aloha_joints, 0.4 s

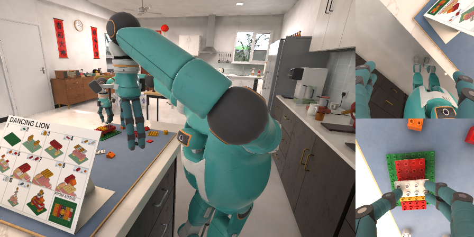R joints 92 99 -91 72 -72 85 47, 412 -611 107, -1 -1 -100, -55 83 0, 37, tips 0 -29 146, 12 24 148, -12 25 147. L joints 115 58 -58 92 -65 115 -22, 417 149 320, 0 0 -100, 0 -100 0, 126, tips 0 75 145, 12 -74 147, -12 -74 147. Torso joints 477. Base. Camera 506 597 502, -43 -85 -31, -90 44 4
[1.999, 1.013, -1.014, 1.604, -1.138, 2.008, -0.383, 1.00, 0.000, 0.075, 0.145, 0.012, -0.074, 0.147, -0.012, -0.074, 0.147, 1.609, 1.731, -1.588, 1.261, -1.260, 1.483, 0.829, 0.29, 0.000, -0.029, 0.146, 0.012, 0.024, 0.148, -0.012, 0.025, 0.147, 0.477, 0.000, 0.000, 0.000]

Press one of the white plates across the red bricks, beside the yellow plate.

[1.999, 1.013, -1.013, 1.603, -1.137, 2.008, -0.384, 1.00, 0.000, 0.075, 0.145, 0.012, -0.074, 0.147, -0.012, -0.074, 0.147, 1.610, 1.728, -1.588, 1.257, -1.262, 1.487, 0.829, 0.17, 0.000, -0.010, 0.139, 0.012, 0.007, 0.142, -0.012, 0.012, 0.143, 0.477, 0.000, 0.000, 0.000]
